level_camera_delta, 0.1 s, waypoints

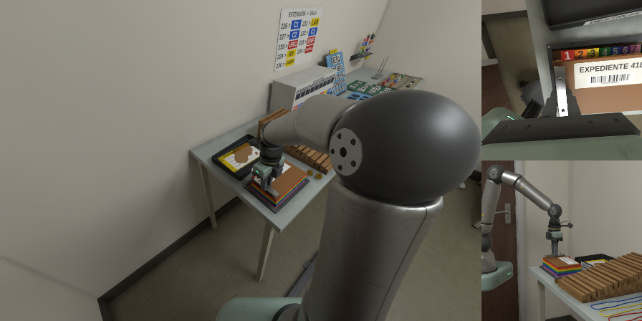R 94 512 435, 0 100 -1, 73 1 68, 17. Base. Head 0 42. Camera 588, 0 67 74, 100 0 0

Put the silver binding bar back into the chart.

R500508500501499499483 B499500500 E501502
